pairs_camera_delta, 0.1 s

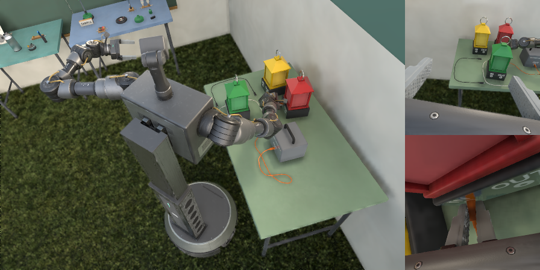R 506 -204 1731, 62 2 79, 13 98 -12, 11. L -387 -478 1483, 96 -8 27, 20 85 -49, 110. Base. Camera 1374, -13 -59 -80

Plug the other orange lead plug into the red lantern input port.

R: position x=+7 y=-1 z=+0 rotation rx=+0.5 ry=+0.7 rz=+0.0 grip=-11 | L: position x=+2 y=-1 z=+0 rotation rx=+0.0 ry=-0.1 rz=+0.1 | base forward=+0 left=+0 turn_left=+0.0
